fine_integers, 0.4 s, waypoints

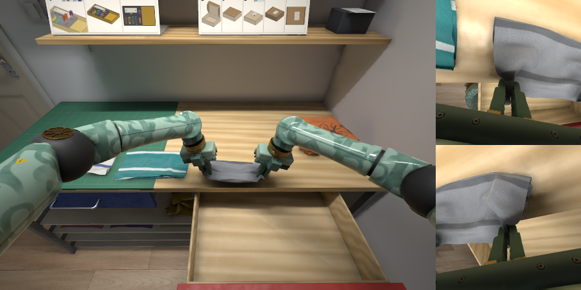R 560 -152 849, 3 24 -97, -9 -97 -24, 6. L 576 40 846, -3 -24 -97, -8 -97 24, 11. Base. Head 0 43. Camera 153 0 1370, 73 0 -68, 0 -100 0
56044,-15214,84860,-28913,1380,-199,616,57558,3983,84612,28924,-1288,-320,1098,0,0,0,14,7499

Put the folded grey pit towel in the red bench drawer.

53595,-15971,92473,-28904,832,20,592,54283,3282,92306,28932,-655,-331,877,0,-12,1,18,7510
